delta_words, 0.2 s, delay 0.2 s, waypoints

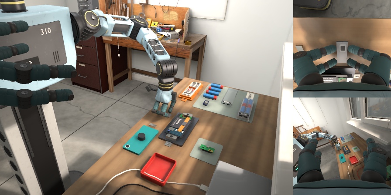R -150 102 290, 66 11 74, 69 28 -66, 112, tips 19 -66 131, 19 66 131, -19 66 131, -19 -66 131. L 80 532 787, 0 100 0, 50 0 87, 22, tips 19 19 109, 19 -19 109, -19 -20 110, -19 19 110. Base. Camera 531, 0 49 87, 100 -1 0

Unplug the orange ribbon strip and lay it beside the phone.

R right 0 L right 14 up 36 near 17 tipaway 0 open 1t500500500i500499500m500500500r500500500 B500500500
